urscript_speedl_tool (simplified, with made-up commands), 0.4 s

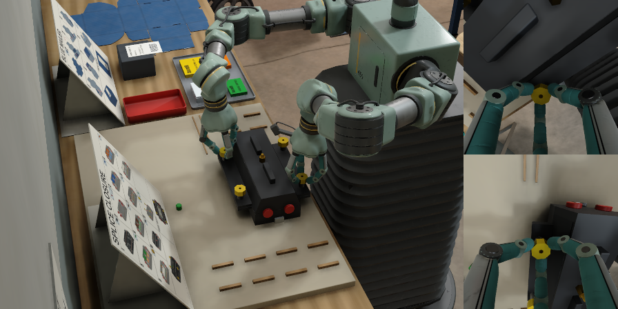R -49 1190 1507, 11 99 3, 98 -10 -17, 24, tips 0 -20 145, 18 9 146, -17 10 146. L 151 1189 1392, -11 99 -3, -12 2 99, 23, tips 0 20 145, 17 -10 146, -16 -11 145. Base. Camera 1291, -2 62 78, 100 2 0

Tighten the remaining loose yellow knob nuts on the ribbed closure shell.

right: speedl(in_tool([0.001, 0.001, 0.000, 0.00, 0.02, 2.09]), a=5)
right: rq_move(239)
right: set_thumb([0.000, 0.000, 0.000])
right: set_index([0.000, 0.000, 0.000])
right: set_middle([-0.001, -0.003, 0.000])
left: speedl(in_tool([0.001, 0.000, 0.001, 0.01, 0.00, 2.05]), a=5)
left: rq_move(239)
left: set_thumb([0.000, 0.000, 0.000])
left: set_index([-0.001, 0.002, -0.002])
left: set_middle([0.000, 0.000, 0.000])
set_base([0.000, 0.000, 0.000])
